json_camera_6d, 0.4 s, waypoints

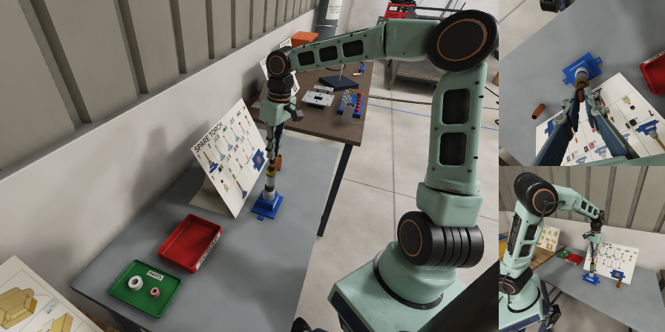R 76 -45 825, -3 78 63, -66 45 -60, 11. Base. Camera 721, 3 -78 -62
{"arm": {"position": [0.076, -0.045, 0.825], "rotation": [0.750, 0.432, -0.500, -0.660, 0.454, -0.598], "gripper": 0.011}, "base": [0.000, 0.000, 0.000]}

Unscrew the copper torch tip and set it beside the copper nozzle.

{"arm": {"position": [0.077, -0.046, 0.825], "rotation": [0.800, 0.395, -0.452, -0.599, 0.486, -0.636], "gripper": 0.000}, "base": [0.000, 0.000, 0.000]}
